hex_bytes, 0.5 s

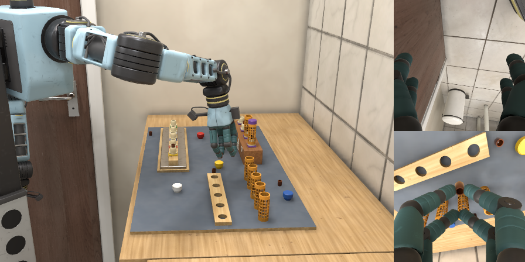R 82 449 1083, 18 98 -5, 30 -1 95, 7, tips 19 -11 130, 19 12 131, -19 6 129, -19 -7 129. L -712 877 1454, -29 95 11, 7 14 -99, 112, tips 19 66 131, 19 -66 131, -19 -66 131, -19 66 131. Base. Camera 1463, 0 34 94, 100 0 0

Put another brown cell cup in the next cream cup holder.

C94BB7757800800800FFF800800800800800800800800800800800800800800800800800800000800800800800800800800800800800800800800800800
